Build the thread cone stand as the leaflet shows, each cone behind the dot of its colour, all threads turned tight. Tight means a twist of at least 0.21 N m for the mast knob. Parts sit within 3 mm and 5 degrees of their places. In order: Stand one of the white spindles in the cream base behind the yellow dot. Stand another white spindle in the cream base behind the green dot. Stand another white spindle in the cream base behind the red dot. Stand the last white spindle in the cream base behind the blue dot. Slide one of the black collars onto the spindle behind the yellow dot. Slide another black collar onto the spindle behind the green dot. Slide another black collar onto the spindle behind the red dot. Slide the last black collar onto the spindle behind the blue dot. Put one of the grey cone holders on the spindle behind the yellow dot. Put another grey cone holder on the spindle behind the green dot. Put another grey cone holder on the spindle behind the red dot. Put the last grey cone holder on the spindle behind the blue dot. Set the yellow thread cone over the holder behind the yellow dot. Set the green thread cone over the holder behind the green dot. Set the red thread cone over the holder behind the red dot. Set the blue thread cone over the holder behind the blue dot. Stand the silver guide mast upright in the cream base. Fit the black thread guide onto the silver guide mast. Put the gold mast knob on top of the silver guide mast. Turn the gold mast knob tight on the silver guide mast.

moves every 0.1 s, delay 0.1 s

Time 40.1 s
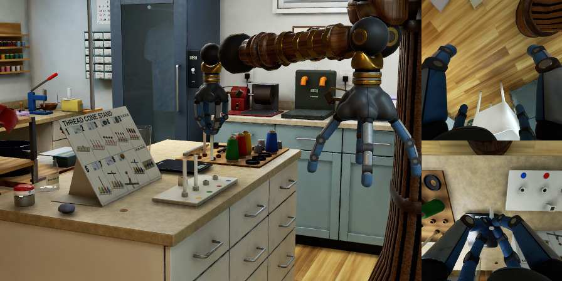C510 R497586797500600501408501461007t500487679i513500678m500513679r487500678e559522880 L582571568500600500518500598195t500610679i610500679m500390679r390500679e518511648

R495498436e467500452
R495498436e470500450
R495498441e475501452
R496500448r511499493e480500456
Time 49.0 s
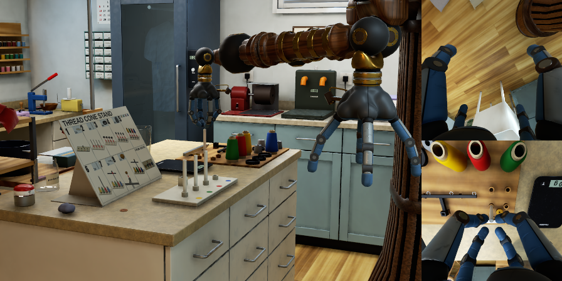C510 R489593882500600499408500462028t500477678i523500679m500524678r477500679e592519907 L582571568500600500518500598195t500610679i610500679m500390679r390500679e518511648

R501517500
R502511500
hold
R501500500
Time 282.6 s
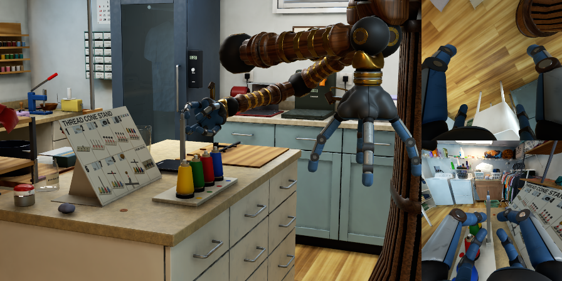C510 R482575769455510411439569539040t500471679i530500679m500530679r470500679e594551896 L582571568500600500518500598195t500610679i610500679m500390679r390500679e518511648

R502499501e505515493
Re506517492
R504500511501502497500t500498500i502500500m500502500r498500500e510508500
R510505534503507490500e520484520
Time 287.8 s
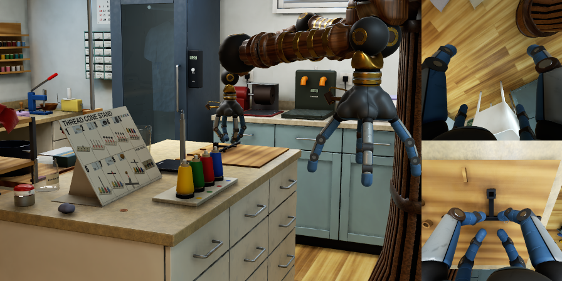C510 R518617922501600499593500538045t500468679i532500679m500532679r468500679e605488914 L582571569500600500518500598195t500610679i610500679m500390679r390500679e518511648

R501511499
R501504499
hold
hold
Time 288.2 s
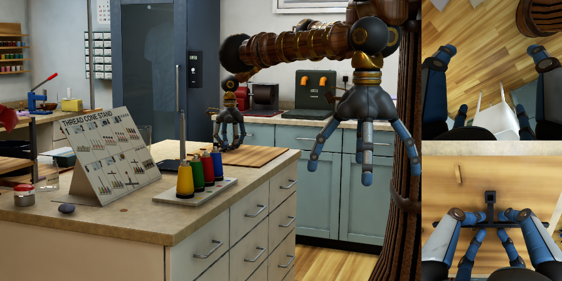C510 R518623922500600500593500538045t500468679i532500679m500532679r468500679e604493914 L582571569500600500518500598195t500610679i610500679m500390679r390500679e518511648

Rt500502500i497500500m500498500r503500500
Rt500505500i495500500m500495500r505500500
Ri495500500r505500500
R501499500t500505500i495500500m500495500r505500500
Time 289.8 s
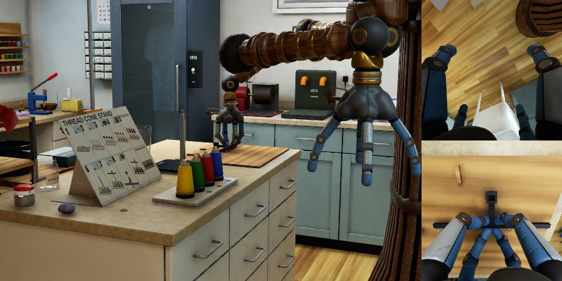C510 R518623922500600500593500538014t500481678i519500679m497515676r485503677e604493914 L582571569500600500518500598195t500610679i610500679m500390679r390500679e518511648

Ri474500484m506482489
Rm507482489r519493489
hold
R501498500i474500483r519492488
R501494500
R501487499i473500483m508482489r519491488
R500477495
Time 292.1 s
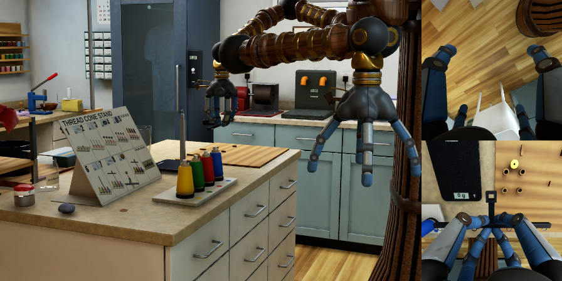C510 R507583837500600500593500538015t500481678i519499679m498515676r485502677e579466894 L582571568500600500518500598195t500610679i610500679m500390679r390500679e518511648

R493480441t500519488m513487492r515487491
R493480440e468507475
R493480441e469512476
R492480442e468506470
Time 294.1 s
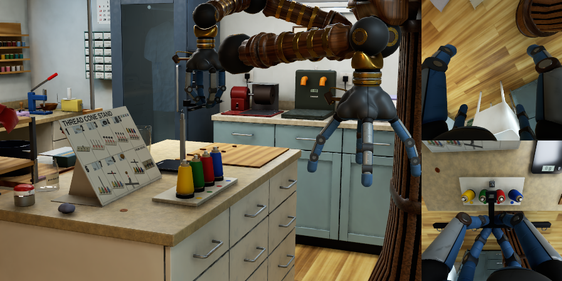C510 R493554737500600500593500538015t500481678i519499679m498515677r485502677e538464830 L582571568500600500518500598195t500610679i610500679m500390679r390500679e518511648

hold
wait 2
R502499503
hold
hold
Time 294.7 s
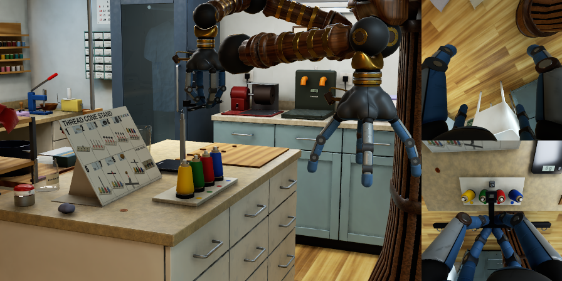C510 R493554737500600500593500538015t500481678i519499679m498515677r485502677e538464830 L582571568500600500518500598195t500610679i610500679m500390679r390500679e518511648

Rt500520487r514487491
hold
hold
hold
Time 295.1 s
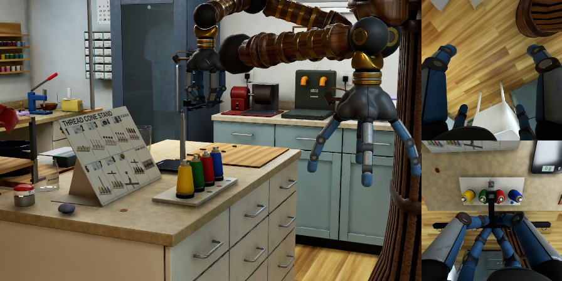C510 R493554737500600500593500538015t500481678i519499679m498515677r485502677e538464830 L582571568500600500518500598195t500610679i610500679m500390679r390500679e518511648

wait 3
R498501502500500501500
R494503504501501501500i470501480r514487492
R492506505501501501500
R492508504501501502500
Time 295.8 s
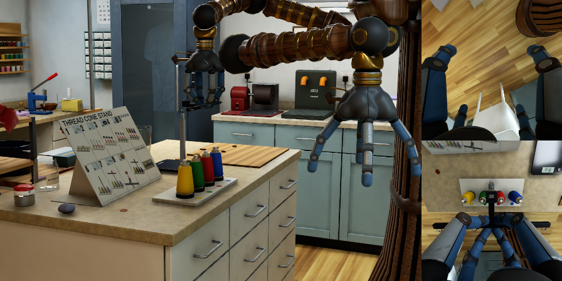C510 R492555738500600500593500537015t500481678i519499679m498515677r485502677e538465830 L582571568500600500518500598195t500610679i610500679m500390679r390500679e518511648

R495510503
R499511502
R502510501
R502508501
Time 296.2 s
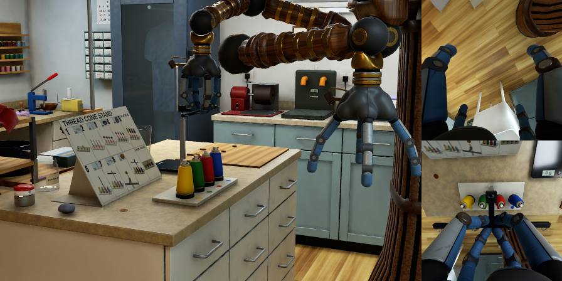C510 R489560739498600501593501537015t500481678i519499679m498515677r485502677e537467829 L582571568500600500518500598195t500610679i610500679m500390679r390500679e518511648

R501508501
R501508501
R502508501
R502507501
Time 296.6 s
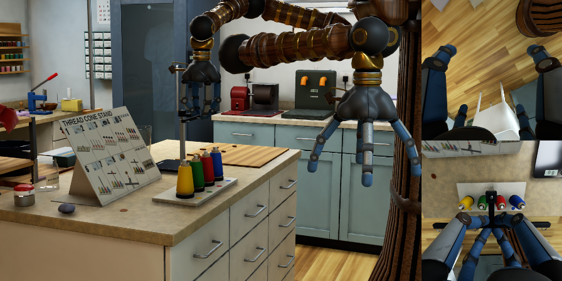C510 R489564739498600501593501537015t500481678i519499679m498515677r485502677e536469829 L582571568500600500518500598195t500610679i610500679m500390679r390500679e518511648

hold
hold
hold
R501499501t500511494i484500491m504494497r507496497
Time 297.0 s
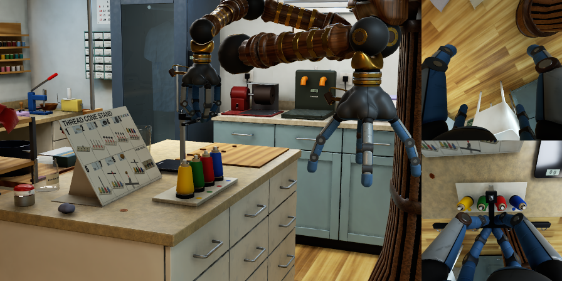C510 R489566739498600501593501537015t500481678i519499679m498515677r485502677e536470829 L582571568500600500518500598195t500610679i610500679m500390679r390500679e518511648

Rt500501500i499500500m500499500r501500500
Rt500499500i501500500m500501500r499500500
Rt500499500i501500500m501501500r499499500
R502499501t500498499i501500499m501502499r498499499
Rt500498499i502500499m501503499r497499499
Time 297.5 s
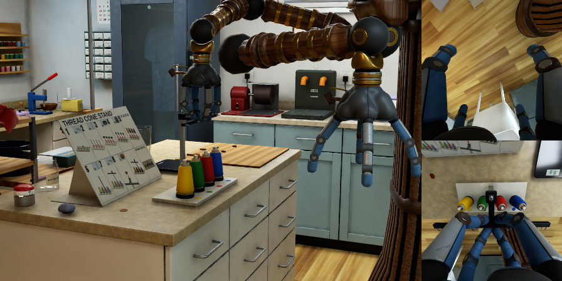C510 R489566739498600501593501537019t500479679i521499679m497517677r483503678e536470829 L582571568500600500518500598195t500610679i610500679m500390679r390500679e518511648

Rt500491499i510500499m502512500r488498500
Rt500488500i513501499m502514501r486498501
Rt500493501i509501500m502511502r489498502
Ri503501501m501505502
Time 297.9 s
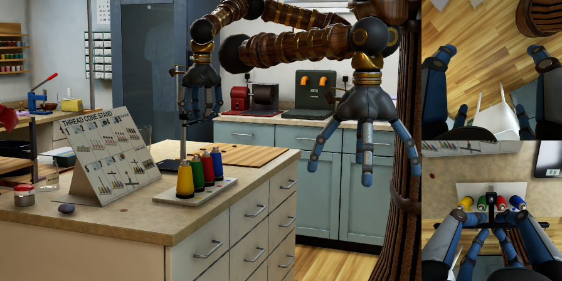C510 R489566739498600501593501537037t500470678i529499678m499526677r474501677e536470829 L582571568500600500518500598195t500610679i610500679m500390679r390500679e518511648

R501496501i500500501
R502491501
R502484504500498500500
R501477509500496500500
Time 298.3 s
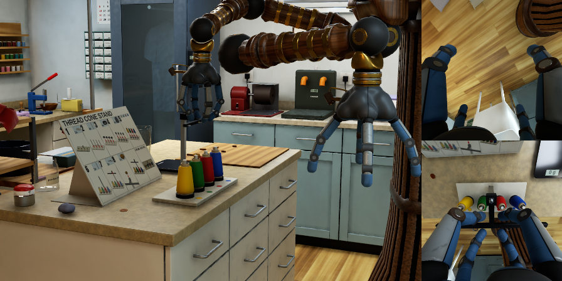C510 R489565739498600501593502537044t500468679i532500679m500532679r468500679e536469829 L582571568500600500518500598195t500610679i610500679m500390679r390500679e518511648

R501480519500492500500t500502499i497500499m500497499r502500499
R500492531500485500500t500505498i493500497m500493497r507500497
R499503544500479499500t500501499i498500499m500498499r502500499
R498511555500474499500t500503499i496500498m500496498r504500498
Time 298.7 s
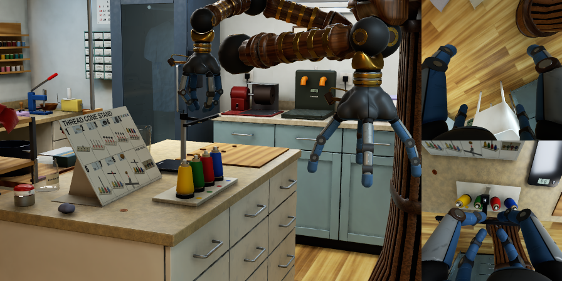C510 R489558747497600501587502549039t500470678i529500678m500529678r471500678e539466837 L582571568500600500518500598195t500610679i610500679m500390679r390500679e518511648

R498515561500471500500t500498501i503500502m500504502r497500502
R498517564500469500500
R499516564501468499500
R499516564501469499500t500499501
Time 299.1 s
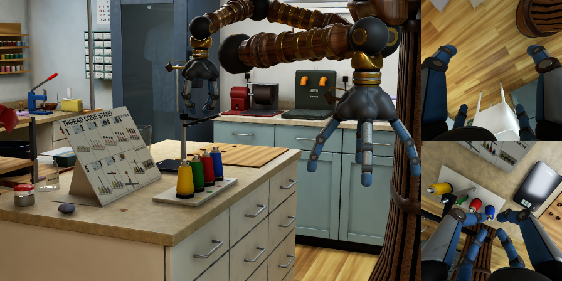C510 R487564772498600500558501582040t500470678i529500678m500529678r471500678e546471858 L582571568500600500518500598195t500610679i610500679m500390679r390500679e518511648

R498516564501469500500
R498517565501468500500
R498516565501468499500
R498516565500469500500
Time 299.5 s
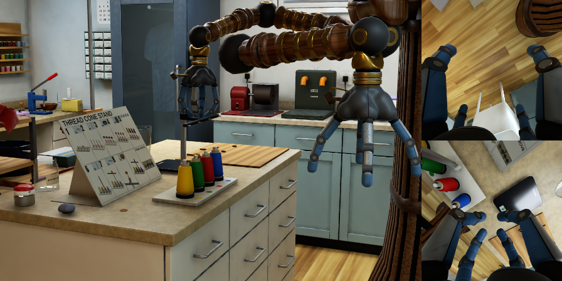C510 R485571801498600500513500599042t500469679i530500679m500531679r470500679e556477876 L582571568500600500518500598195t500610679i610500679m500390679r390500679e518511648

R499517564500469500500
R499517565501468500500
R498516565501468500500
R498516564501469500500
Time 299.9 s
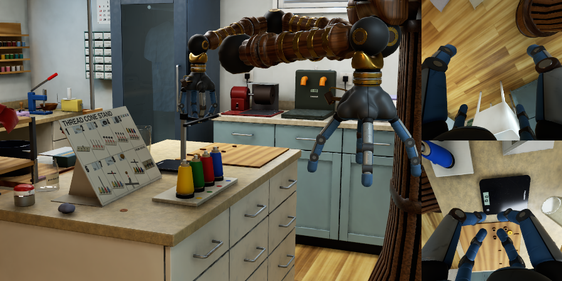C510 R483579829499600499465500593042t500469679i530500679m500531679r470500679e567485890 L582571568500600500518500598195t500610679i610500679m500390679r390500679e518511648

R498517564501469500500
R498517564501468500500
R498519561501470500500
R498522554501474500500
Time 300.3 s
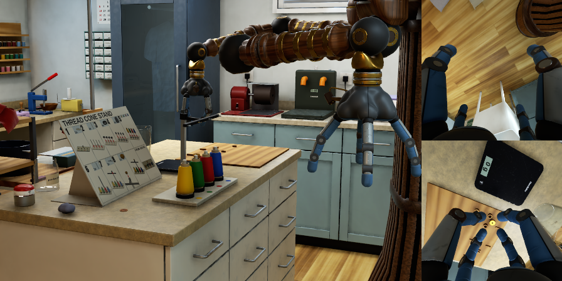C510 R482587857500600499425500566042t500469679i530500679m500531679r470500679e576492899 L582571568500600500518500598195t500610679i610500679m500390679r390500679e518511648

R499528540501480500500
R500533524501488501500
R500530511501494501500
R501521503
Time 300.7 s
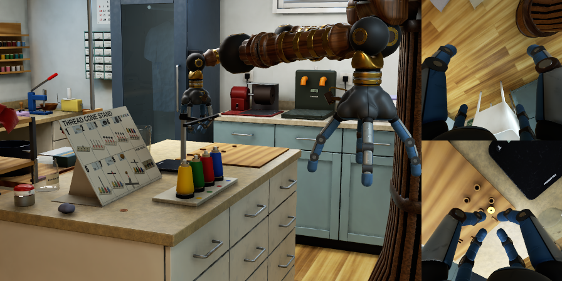C510 R481599876500600499408500540042t500469679i530500679m500531679r470500679e579500901 L582571569500600500518500598195t500610679i610500679m500390679r390500679e518511648

R501511499
hold
R501499500
hold
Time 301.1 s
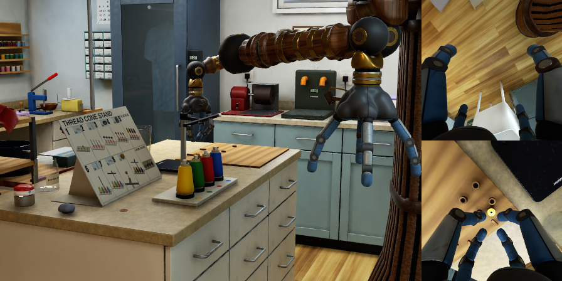C510 R480606877500600500408500538042t500469679i530500679m500531679r470500679e578504901 L582571568500600500518500598195t500610679i610500679m500390679r390500679e518511648

hold
hold
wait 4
R501504500
R501510500
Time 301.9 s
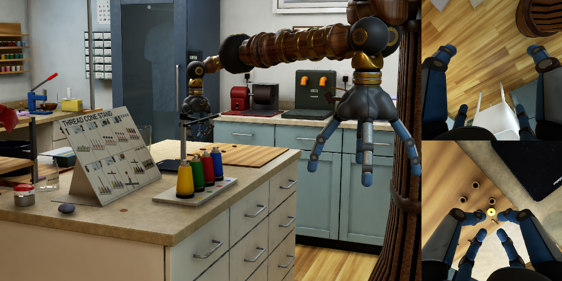C510 R480606877500600500408500539042t500469679i530500679m500531679r470500679e578504901 L582571568500600500518500598195t500610679i610500679m500390679r390500679e518511648

R502520500
R502527500
R502530499
R501527500
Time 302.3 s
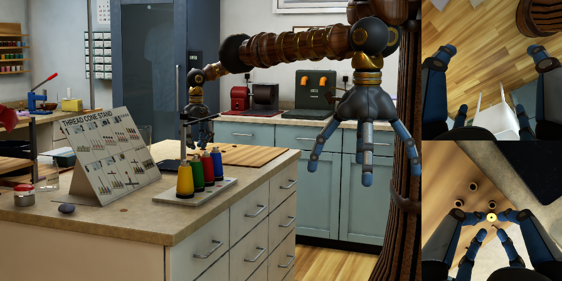C510 R481616876500600500408500539042t500469679i530500679m500531679r470500679e577509900 L582571568500600500518500598195t500610679i610500679m500390679r390500679e518511648

R501520500
R501513500
R502505500
R502501500
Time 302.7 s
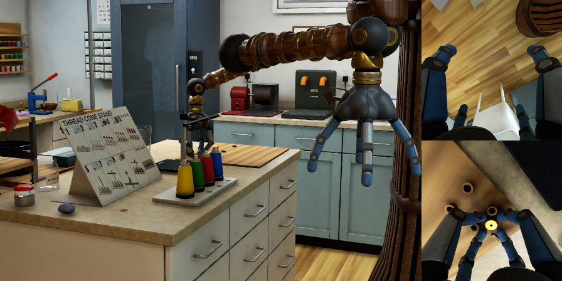C510 R481624876500600500408500539042t500469679i530500679m500531679r470500679e576514898 L582571568500600500518500598195t500610679i610500679m500390679r390500679e518511648

hold
Rt500503500i497500500m500497500r503500500
Rt500505500i495500500m500495500r505500500
R501500500500499500500t500505500i495500500m500495500
Rt500505500i495500500m500495500r505500500
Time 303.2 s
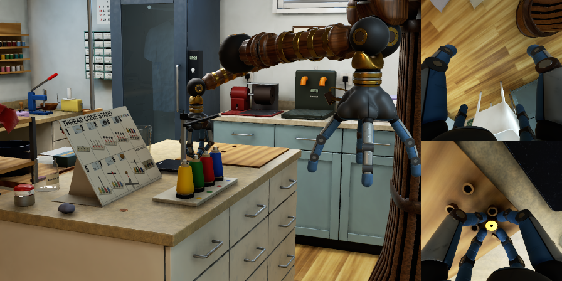C510 R481623876500600500408500539037t500472679i528500679m500529679r472500679e576514898 L582571568500600500518500598195t500610679i610500679m500390679r390500679e518511648

Rt500505500i495500500m500495500r505500500
Rt500505500i495500500m500495500r505500500
Rt500505500i494500500m500495500r505500500
Rt500502499i497500499m500497499r503500499
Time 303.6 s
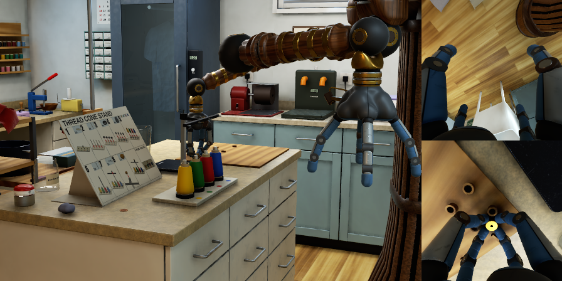C510 R481623876500600500407500538027t500477679i523500679m500523679r477500679e576514898 L582571568500600500518500598195t500610679i610500679m500390679r390500679e518511648

R501501501t500505497i492500496m500492496r508500496
Rt500509495i488500493m500487493r513500493
Rt500510494i486500492m500487492r514500492
Rt500509495
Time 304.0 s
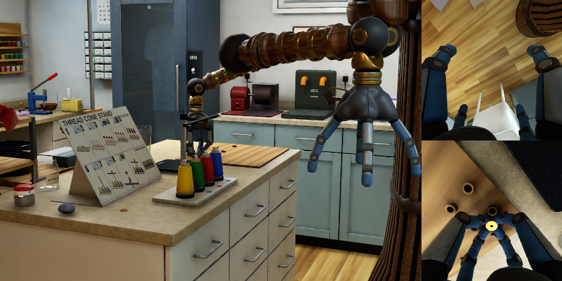C510 R481623876500600500407500538024t500478679i521500679m500522679r478500679e576514898 L582571568500600500518500598195t500610679i610500679m500390679r390500679e518511648

Ri487500493
hold
hold
R501494500
R501487499
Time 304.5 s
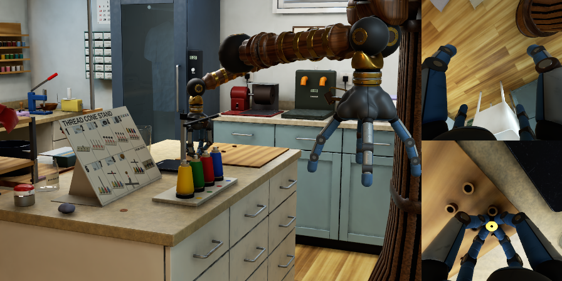C510 R481624876500600500407500538023t500479679i521500679m500522678r478500679e576514898 L582571568500600500518500598195t500610679i610500679m500390679r390500679e518511648

R501476496500499500500
R500467490500498500500
R499465476500494500500
R498469462500490500500
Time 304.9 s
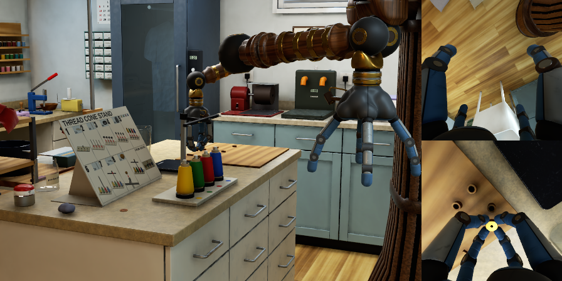C510 R480614874500600500407500536024t500479679i521500679m500522678r478500679e577508899 L582571569500600500518500598195t500610679i610500679m500390679r390500679e518511648

R496471451500487500500
R496471445500485499500
R496472441500485499500
R496472441500485500500
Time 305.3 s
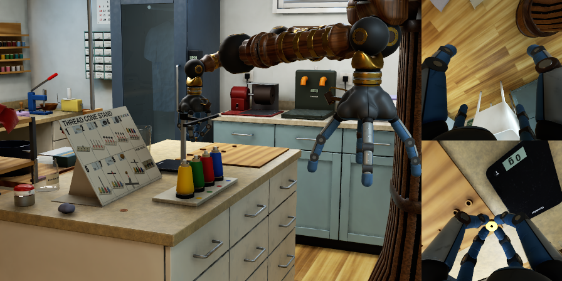C510 R479601854500600500402500518023t500479679i521500679m500522678r478500679e571500895 L582571568500600500518500598195t500610679i610500679m500390679r390500679e518511648

R496472442499484500500
R496471443499484500500
R497472443500485499500
R496472442500485499500i487499493m501488494
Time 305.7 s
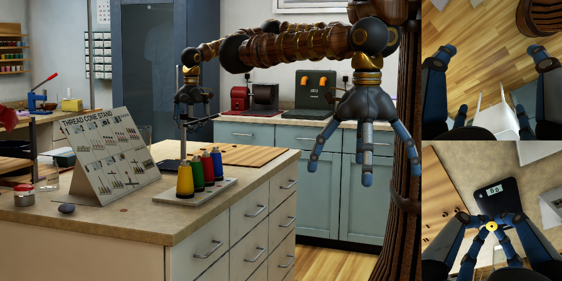C510 R477589828500600500400500494023t500479679i521500679m499522678r478500679e561494886 L582571568500600500518500598195t500610679i610500679m500390679r390500679e518511648

R496472442499485500500
R496472443499485500500
R496471443500485500500
R496471442500485500500
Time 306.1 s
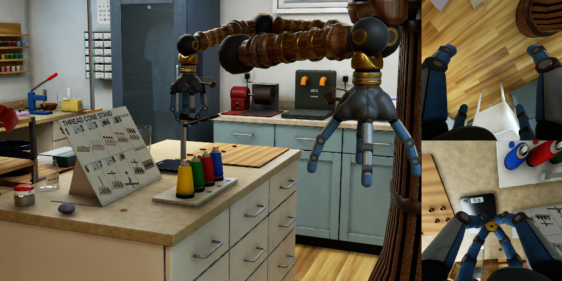C510 R475577802500600500404500471024t500479679i521500679m500522678r479500678e551488872 L582571568500600500518500598195t500610679i610500679m500390679r390500679e518511648

R497472442499484500500
R496472443499484500500
R497472443500485500500
R497472444500485501500
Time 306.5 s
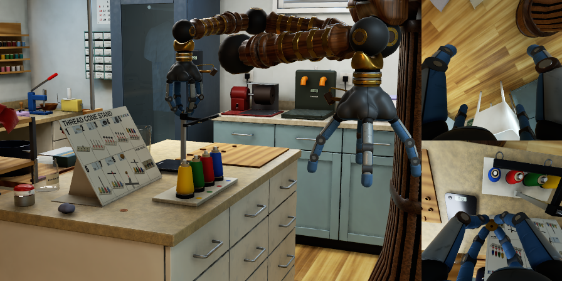C510 R473564775501600500414501449023t500479679i521500679m500522678r479500678e541483854 L582571568500600500518500598195t500610679i610500679m500390679r390500679e518511648

R497474449499486501500
R498478456499489500500
R499485467500491500500
R499492477500493501500
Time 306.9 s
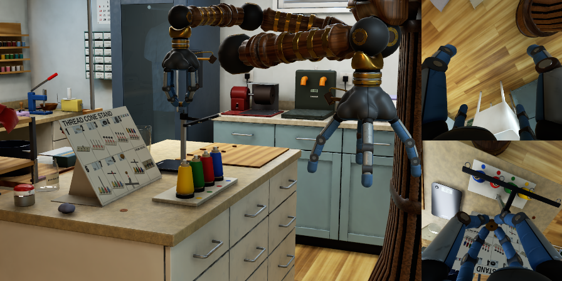C510 R472554752501600500426501433024t500479679i521500679m500522678r479500678e535480836 L582571568500600500518500598195t500610679i610500679m500390679r390500679e518511648

R500501488
R501507496
hold
R502501501m500489495
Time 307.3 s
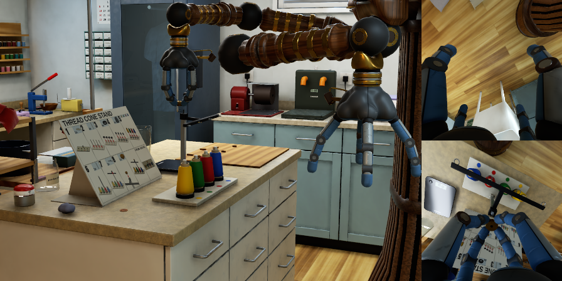C510 R471553745500600500431500428024t500479679i521500679m500522678r479500678e534480829 L582571568500600500518500598195t500610679i610500679m500390679r390500679e518511648

hold
R502499500500499500500
hold
hold
